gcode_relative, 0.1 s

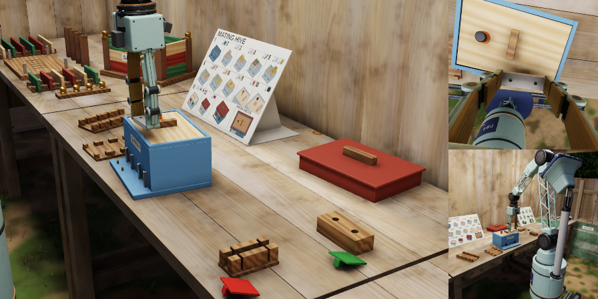R 368 -333 182, -1 -3 -100, -59 -81 3, 83. Base. Camera -807 -1092 634, 84 39 -37, 42 -91 0

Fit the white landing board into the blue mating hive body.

G91 G1 X6.9 Y21.5 Z1.0 A0.0 B0.1 C-1.3 S77.2
